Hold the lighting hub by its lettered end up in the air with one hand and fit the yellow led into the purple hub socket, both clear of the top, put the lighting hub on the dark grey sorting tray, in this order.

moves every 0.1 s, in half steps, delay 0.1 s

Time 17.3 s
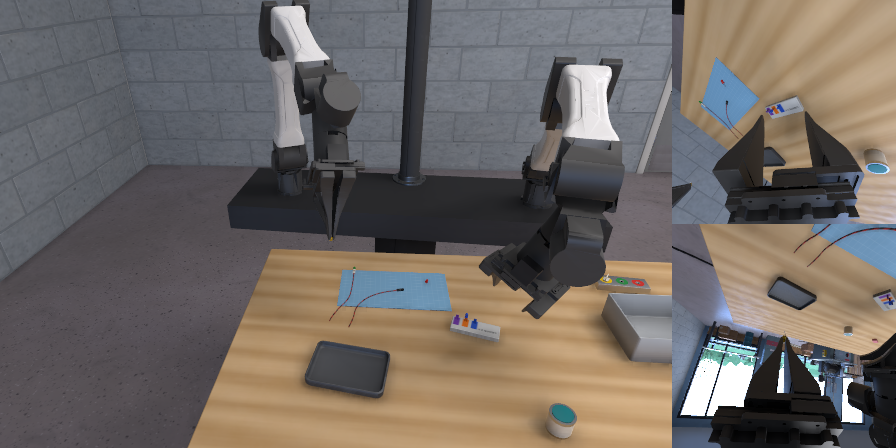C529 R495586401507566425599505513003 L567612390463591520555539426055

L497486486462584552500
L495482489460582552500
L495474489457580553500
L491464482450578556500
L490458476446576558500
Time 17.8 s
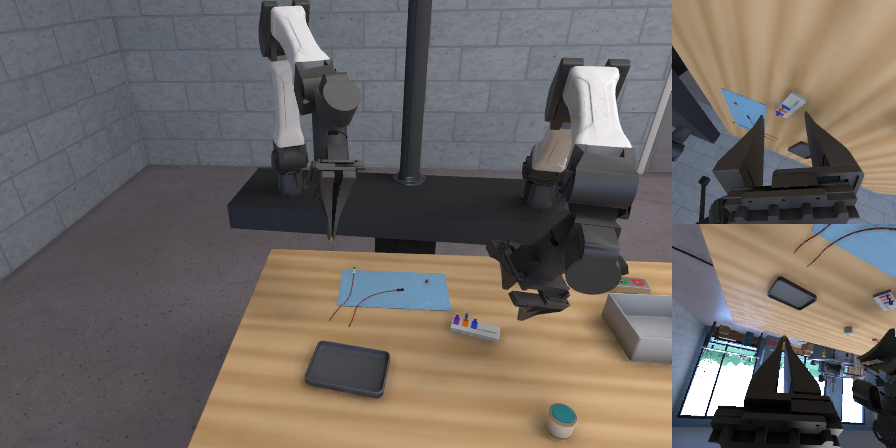C529 R495586401507566425599505513003 L567614389452584526509534406055

L486462478449570555500
L484474484452562550500
L475504498466550540500
L469530510480540530500
L469530510485528522500
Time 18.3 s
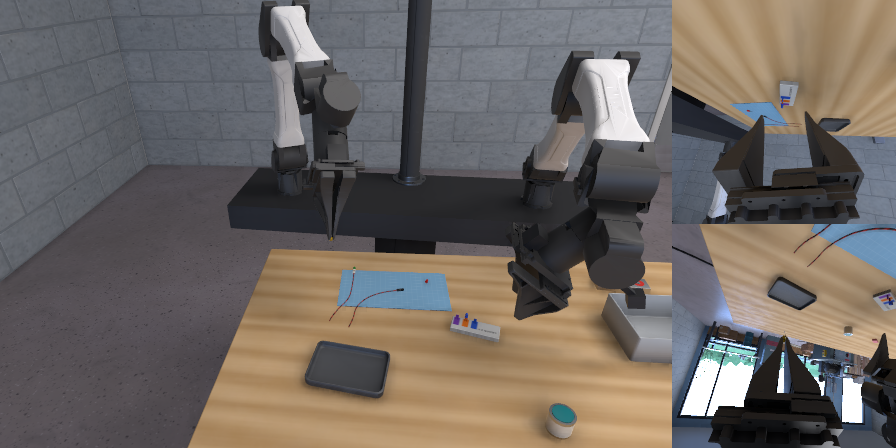C529 R495586401507566425599505513003 L567612386441576527469510405055

L473522504
hold
hold
hold
hold
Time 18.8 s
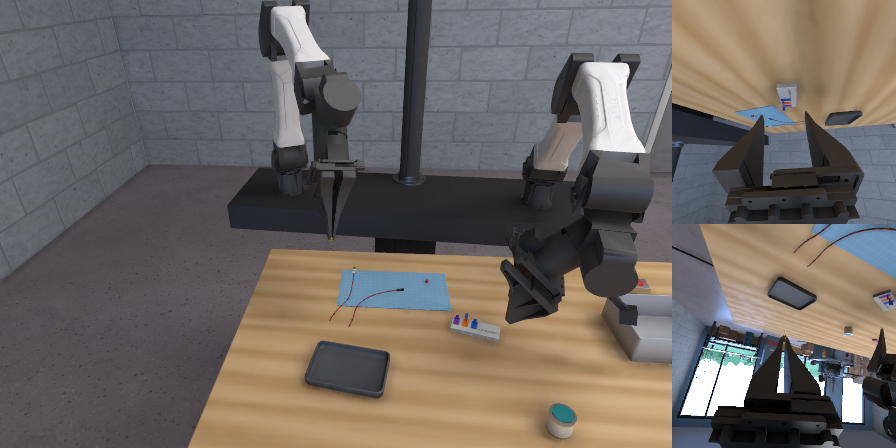C529 R495586401507566425599505513003 L565615387439574529459501409055

hold
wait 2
L477510506498500511497
L464518507493498514500
L458540508494496515500
L458554505497496515500
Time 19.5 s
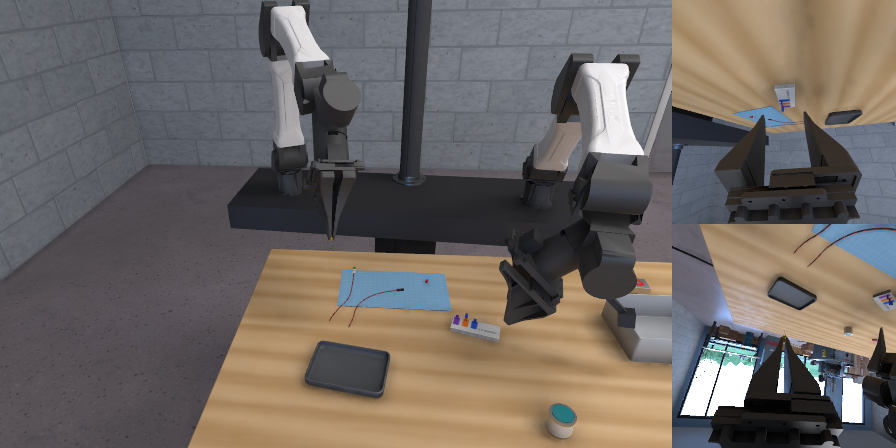C529 R495586401507566425599505513003 L564616387438573528459500409052

L462544496
L469534489
L478530493
hold
hold
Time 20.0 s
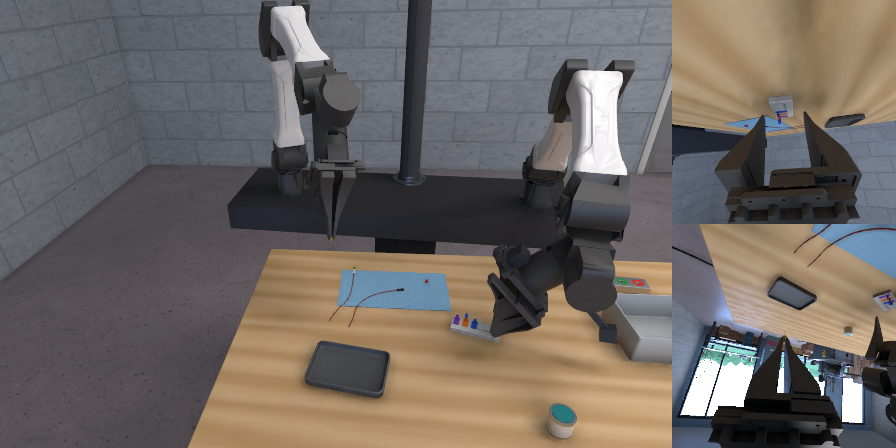C529 R495586401507566425599505513003 L560623387434571525460495409052

hold
hold
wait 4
L504534515511498495500
L517546514512496486500
L520556513513496485500
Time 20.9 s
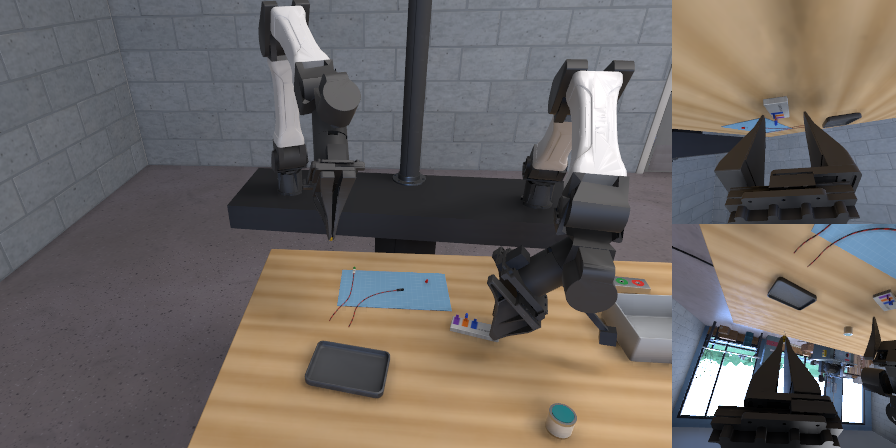C529 R495586401507566425599505513003 L559623386434571524460493409052

L519558515513496485500
L518556517512498486500
L513548516511498488500
hold
L510536514508498491460
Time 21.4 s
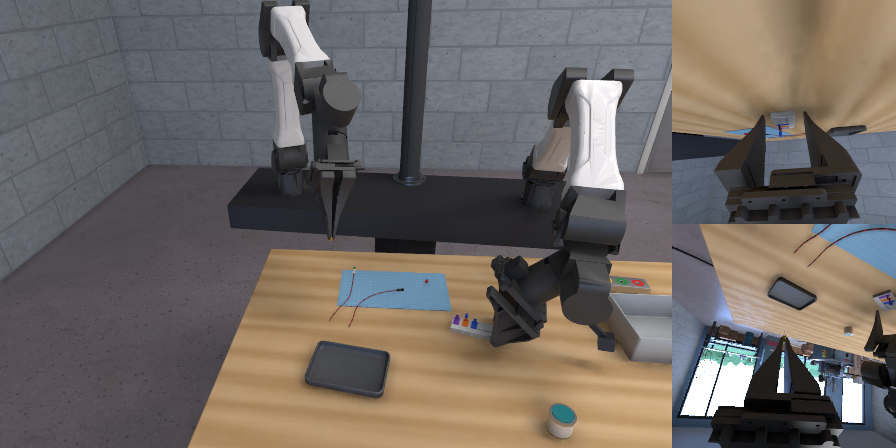C529 R495586401507566425599505513003 L561628387436573526461498408052

L510536514508498491460
L510534517510498492460
hold
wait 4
R501498491503488492500 L509524516
R505506479510480485500 L504510515510498492500
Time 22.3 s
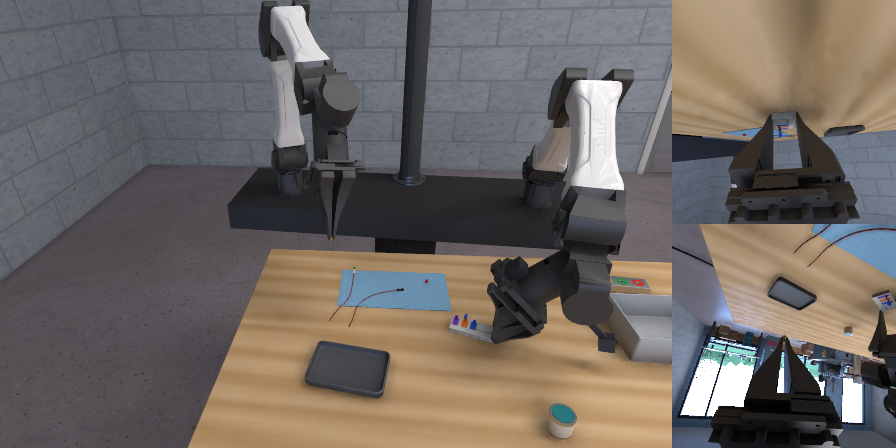C529 R495586401507566425599505513003 L561628387436573525461498408031

R511506459518466474500 L495484514514492490500
R520506441523454462500 L483458515518484488500
R536508433527442453500 L460442519527472485500
R549516442530434448500 L437432518533460484500
R557532462529434450500 L424430519538450483500
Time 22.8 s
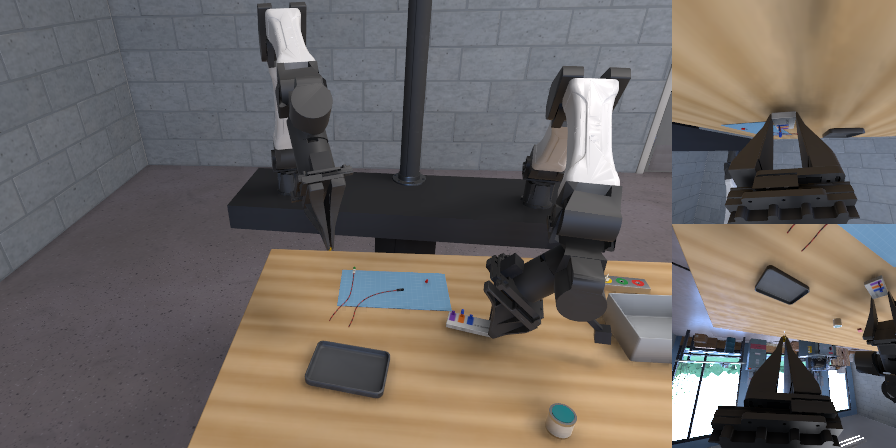C529 R495586391528568432595489527003 L558625389437573527466506406031

R562550484527442456500 L418430522542442480500
R560566512525456466500 L417432526545436480500
R554572531522472479500 L417432526547432481500
R541554528516482487500 L416432528548430482500
R529534522 L414430524547430481500
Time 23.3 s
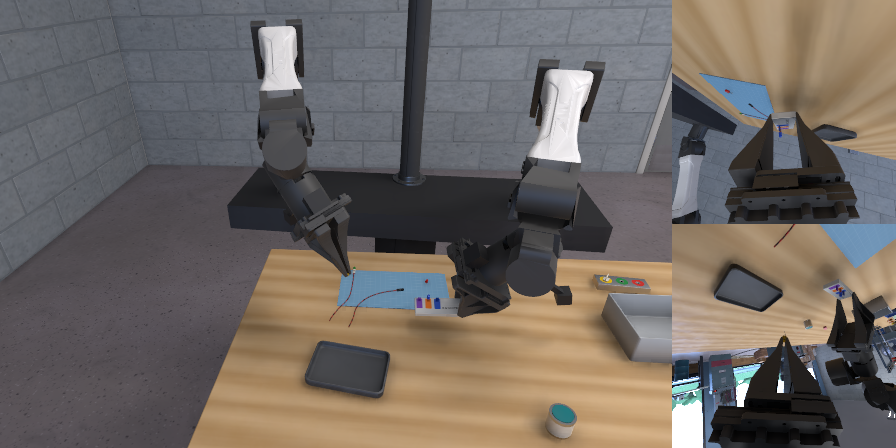C529 R502594386555567451582466546003 L545617394437573527495531405031

L412426520546430483500
L411426517546430483500
L412430520546430483500
L411436524548428482500
L409442528551428482500
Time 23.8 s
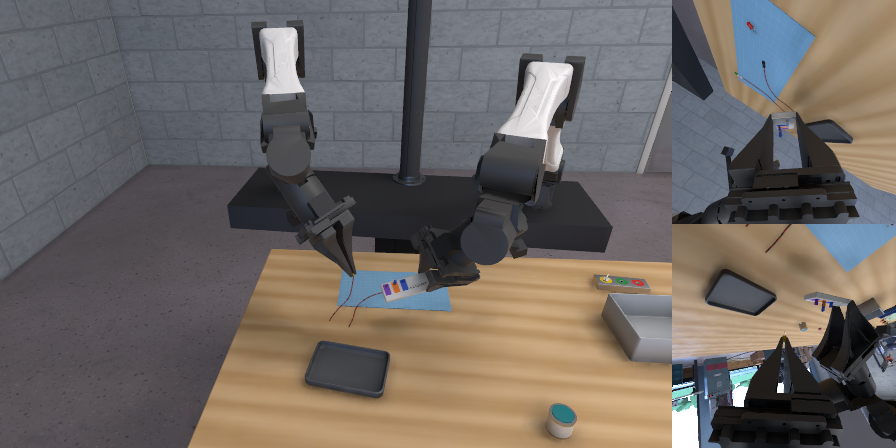C529 R504595388557567453581464547003 L531607399435572525529553420031

L409446530551428482500
L416450525546434483500
L427456518539442485500
L447466507529456489500
hold
